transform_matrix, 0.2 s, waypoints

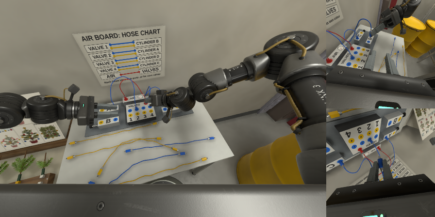R 506 73 215, 45 71 -54, -51 70 49, 14. L 409 206 261, 30 -84 -44, -94 -34 1, 28. Base. Head 0 53. Camera 124 -1 649, 61 0 -80, 0 -100 0
right matrix: -0.731 -0.512 0.452 0.506 -0.055 0.703 0.709 0.073 -0.681 0.493 -0.542 0.215; gripper: 0.014
left matrix: 0.163 -0.940 0.300 0.409 -0.414 -0.341 -0.844 0.206 0.895 0.013 -0.445 0.261; gripper: 0.028
base: 0.000 0.000 0.000
head: 0.002 0.919

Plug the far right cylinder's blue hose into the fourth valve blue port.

right matrix: -0.563 -0.541 0.625 0.544 -0.230 0.829 0.511 0.075 -0.794 0.144 -0.591 0.193; gripper: 0.000
left matrix: 0.163 -0.940 0.300 0.409 -0.414 -0.341 -0.844 0.207 0.896 0.013 -0.444 0.260
